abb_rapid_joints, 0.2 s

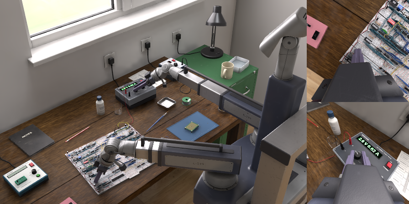R joints 0 126 126 40 -53 -54, 845 -42 99, 60 52 -61, 65 -76 0, 22. L joints 38 21 37 0 -67 0, 482 510 25, 30 25 -92, 62 -78 -1, 0. Torso joints 514. Camera -566 1106 1326, 60 -54 -59, -68 -73 -1
T_ROB_R: MoveAbsJ [-0.5,126.4,126.4,40.0,-52.6,-53.9], vmax, fine, tool0;
T_ROB_R: g_MoveTo 22.3;
T_ROB_L: MoveAbsJ [38.0,20.7,37.4,-0.5,-67.0,0.4], vmax, fine, tool0;
T_ROB_L: g_MoveTo 0.0;
Set_torso [514.0];

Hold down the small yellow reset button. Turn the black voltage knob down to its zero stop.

T_ROB_R: MoveAbsJ [1.5,139.7,139.7,45.6,-61.4,-64.5], vmax, fine, tool0;
T_ROB_R: g_MoveTo 14.0;
T_ROB_L: MoveAbsJ [38.0,22.6,39.4,-0.3,-67.9,0.3], vmax, fine, tool0;
Set_torso [513.0];
